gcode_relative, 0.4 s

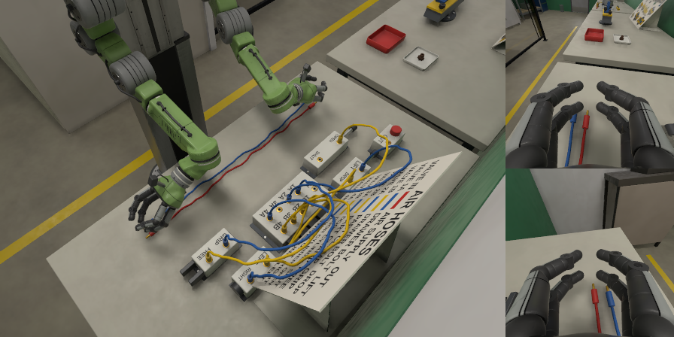R 430 -424 100, -6 -90 -43, -100 9 -4, 20, tips 18 -18 147, 18 18 147, -18 18 147, -18 -18 147. L 421 309 101, -9 89 -45, 99 12 4, 19, tips 18 18 147, 18 -17 146, -18 -17 146, -18 19 147. Base. Camera 931 -476 939, -41 38 -83, 69 72 -1

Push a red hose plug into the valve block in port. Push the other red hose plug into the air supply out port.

T1 G91 G1 X-1.1 Y-0.3 Z-9.9 A-3.7 B2.1 C3.9 S19.7
T2 G91 G1 X-0.4 Y3.3 Z-8.2 A5.4 B2.2 C-4.2 S19.2
